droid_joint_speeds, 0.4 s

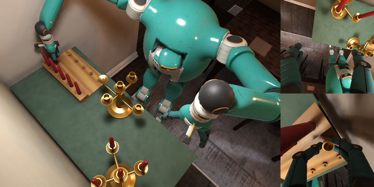R joints 91 100 -123 85 -63 45 -59, 339 -617 49, -1 0 -100, -69 -73 1, 21, tips 0 -18 145, 12 19 147, -12 20 146. L joints 114 63 -61 84 -73 114 -37, 489 208 441, 0 0 -100, 0 -100 0, 126, tips 0 75 145, 12 -74 147, -12 -74 147. Torso joints 457. Base. Camera 746 138 1014, -44 -17 -88, -52 85 10

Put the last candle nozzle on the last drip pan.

[0.12, 0.13, 0.07, 0.08, -0.12, 0.19, 0.06, 0.95, 0.000, 0.003, 0.001, 0.000, -0.006, -0.001, 0.000, -0.005, -0.001, 0.00, 0.00, 0.00, 0.00, 0.00, 0.00, 0.00, 0.00, 0.000, 0.000, 0.000, 0.000, 0.000, 0.000, 0.000, 0.000, 0.000, 0.000, 0.000, 0.000, 0.000]
